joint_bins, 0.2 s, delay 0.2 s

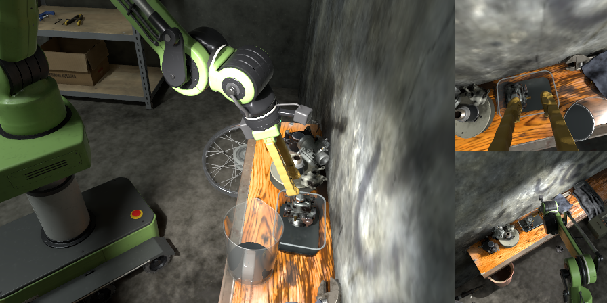R joints 66 29 130 10 67 -20, 405 -704 185, 29 -29 -91, -74 -67 -3, 32. Torso joints 70. Camera -10 -1048 691, 46 62 -63, 81 -59 0

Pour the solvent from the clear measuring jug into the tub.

145 124 137 147 121 106 84 128
